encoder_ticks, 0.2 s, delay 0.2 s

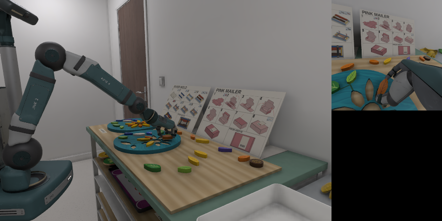R joints -29 14 115 4 47, 551 313 60, 5 54 -84, 99 -12 -1, 30, tips 14 15 124, 15 76 125, 7 44 66. Torso joints 482. Base. Camera 551 -696 362, -1 98 -17, 100 0 -3
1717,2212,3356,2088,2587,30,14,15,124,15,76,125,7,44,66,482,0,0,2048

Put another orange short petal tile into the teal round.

1709,2214,3356,2083,2588,15,14,21,124,15,71,125,7,44,66,482,0,0,2048
